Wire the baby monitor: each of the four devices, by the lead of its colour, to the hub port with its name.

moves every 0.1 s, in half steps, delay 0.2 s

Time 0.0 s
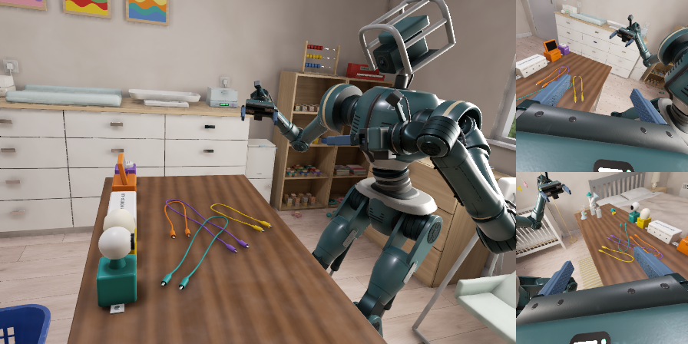C518 R507554558503529404400495496110e560584633 L557541449445526580583501556110e643576415

hold
B502502498
B509506494
B517512489
B526518484
B533524479
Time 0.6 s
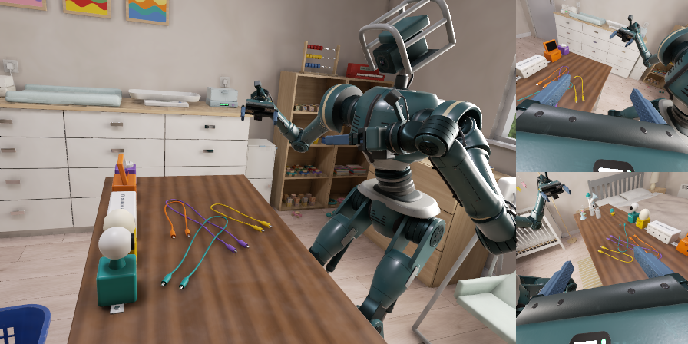C518 R507554557501529404400495497110e560584632 L555540448446526580583501555110e641576413

B539528474
B543530471
B546532470
B547533469
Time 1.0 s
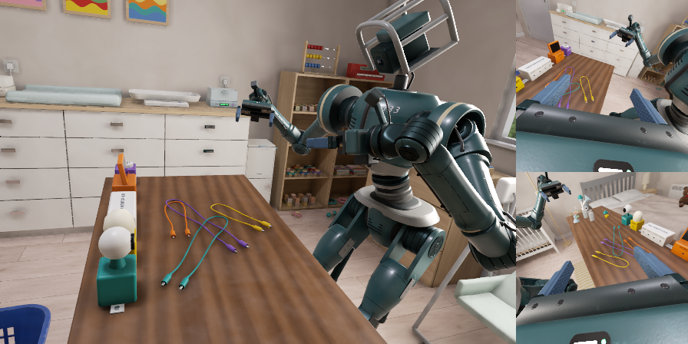C518 R502554548495529404400495504110e560584620 L542541435452526584587501549110e627576396

B547533469
B545531471
B541529473
B536525476
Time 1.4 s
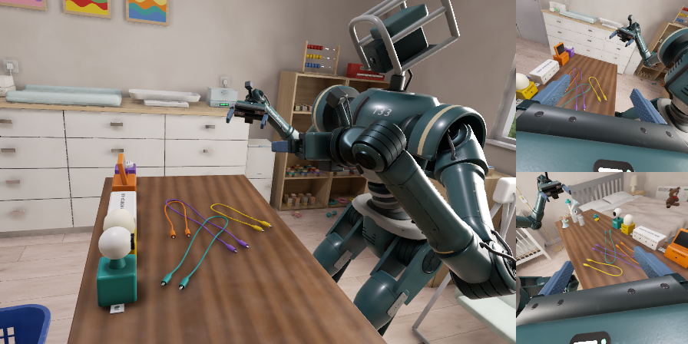C518 R493554536486529405401495514110e558584603 L523541420460526588591501541110e604576374

B529521480
B521515486
B513509491
B506504496
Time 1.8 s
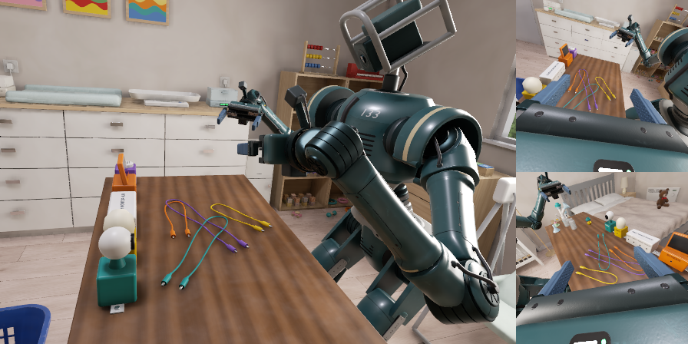C518 R487554528479529407402496520110e556584589 L508541410467526591594501534110e585576357

hold
hold
hold
hold
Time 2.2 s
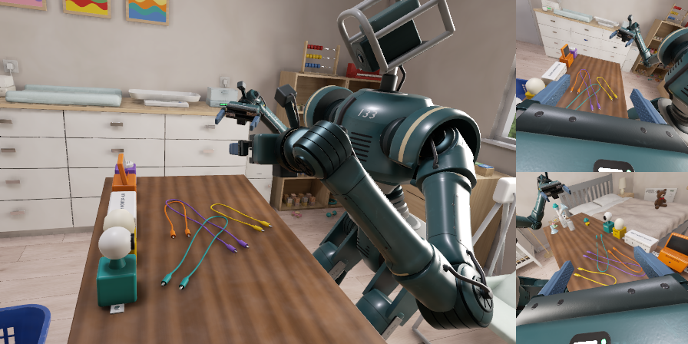C518 R486554527478529407402495521110e555584586 L506541409467526591594501533110e580576354

hold
E504504
E514513
E521520
E518517
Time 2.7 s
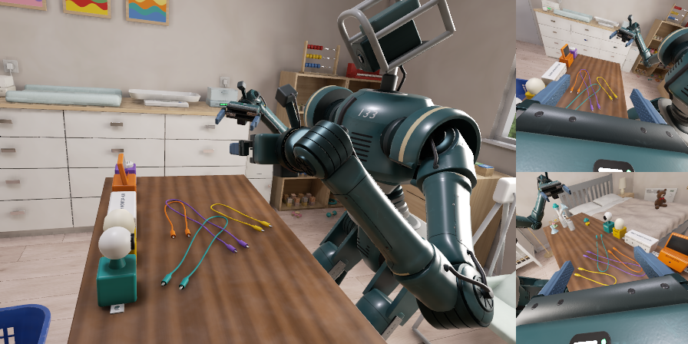C518 R486554527478529407402495521110e555584586 L506541409467526591594501533110e580576354

hold
hold
hold
hold
